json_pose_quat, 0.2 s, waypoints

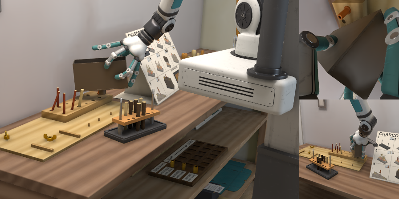R 686 -109 152, 49 49 -73, -69 73 3, 73, tips 0 -47 146, 92 -29 144, 26 34 147, -27 34 146, -98 -32 141. Base. Camera -531 1188 580, 60 -75 -29, -77 -64 6
{"arm": {"position": [0.686, -0.109, 0.152], "rotation": [0.339, -0.339, 0.865, 0.148], "gripper": 0.073, "thumb": [0.000, -0.047, 0.146], "index": [0.092, -0.029, 0.144], "middle": [0.026, 0.034, 0.147], "ring": [-0.027, 0.034, 0.146], "little": [-0.098, -0.032, 0.141]}, "base": [0.000, 0.000, 0.000]}

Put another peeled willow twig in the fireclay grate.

{"arm": {"position": [0.686, -0.109, 0.156], "rotation": [0.345, -0.340, 0.862, 0.148], "gripper": 0.057, "thumb": [0.000, -0.010, 0.130], "index": [0.089, -0.029, 0.145], "middle": [0.021, 0.015, 0.141], "ring": [-0.022, 0.003, 0.134], "little": [-0.101, -0.033, 0.140]}, "base": [-0.001, -0.001, 0.000]}
